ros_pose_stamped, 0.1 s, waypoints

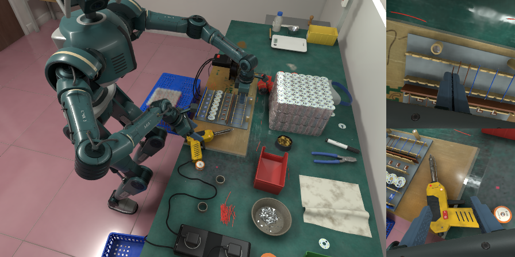R 438 -138 101, 55 31 -78, 48 -87 -1, 62. L 605 161 41, 1 0 -100, -7 -100 0, 1. Base. Camera 550 -822 868, -12 67 -73, 98 19 1
right_pose: {position: {x: 0.4384, y: -0.1381, z: 0.1013}, orientation: {x: -0.913, y: -0.235, z: -0.323, w: 0.087}}
right_gripper: {position: 0.0625}
left_pose: {position: {x: 0.6052, y: 0.1610, z: 0.0411}, orientation: {x: -0.999, y: 0.036, z: -0.005, w: 0.001}}
left_gripper: {position: 0.0005}
base: {forward: 0.0000, left: 0.0000, turn_left: 0.000}

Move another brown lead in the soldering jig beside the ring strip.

right_pose: {position: {x: 0.4387, y: -0.1374, z: 0.1007}, orientation: {x: -0.912, y: -0.235, z: -0.324, w: 0.086}}
left_pose: {position: {x: 0.5628, y: 0.1279, z: 0.0493}, orientation: {x: -0.999, y: 0.036, z: -0.004, w: 0.001}}
left_gripper: {position: 0.0038}
base: {forward: 0.0003, left: -0.0001, turn_left: 0.000}
